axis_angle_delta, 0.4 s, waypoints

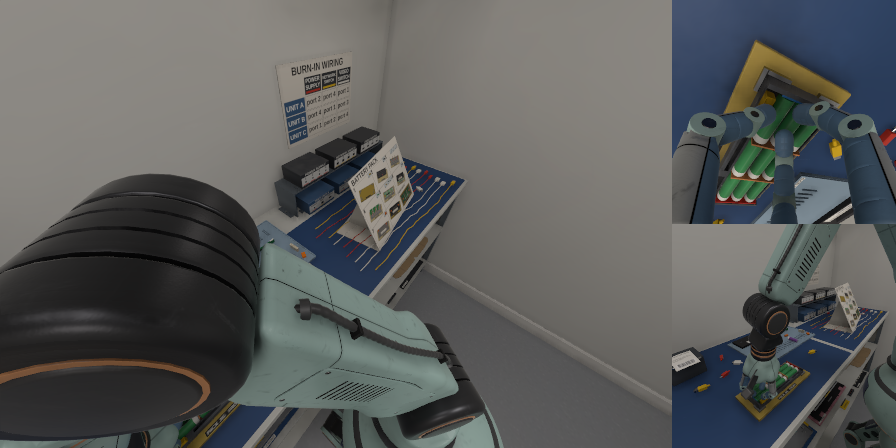R 291 357 50, 20 0 -98, 98 0 20, 18, tips 0 -17 146, 15 9 146, -15 9 146. Base. Camera 26 149 680, 47 -53 -70, -75 -66 0

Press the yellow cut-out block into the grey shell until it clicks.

position: 0.0 0.0 -0.9; rotation: -0.84 -0.51 0.20 0.1; gripper: 2.2; thumb: 0.0 -0.4 0.2; index: 0.1 0.0 0.0; middle: 0.0 0.0 0.0
base: 0.0 0.0 0.0
